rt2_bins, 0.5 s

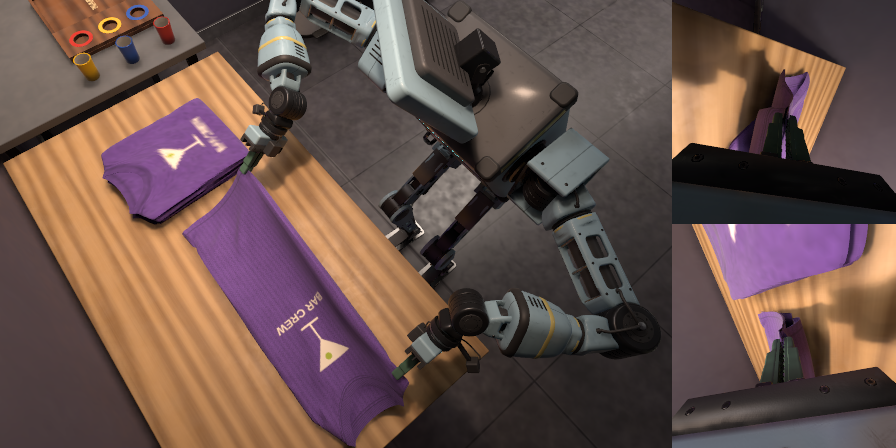R 570 -284 114, 72 2 -69, -69 -1 -72, 3. L 587 346 114, 72 1 -70, 70 0 72, 7. Base. Camera 785 355 1114, -27 -33 -90, -79 61 1

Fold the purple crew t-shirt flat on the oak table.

0 109 128 113 127 137 128 253 108 128 112 127 135 130 238 128 128 128
